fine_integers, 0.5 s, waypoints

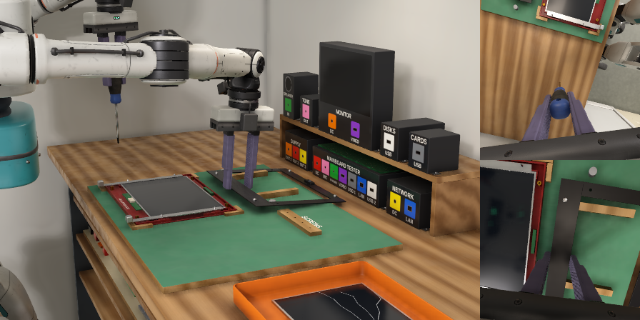R 548 5 37, -9 0 -100, 99 9 -9, 38. L 339 356 224, 0 0 -100, -88 -47 0, 31. Base. Camera 112 -1463 489, 28 93 -25, 96 -29 -2
54813,459,3668,-20699,-22760,992,3804,33934,35620,22378,26954,-16090,-36,3101,0,0,0

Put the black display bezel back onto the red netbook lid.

54170,437,5294,-20701,-22763,987,34,33935,35616,22405,26953,-16090,-35,38,5,4,-2
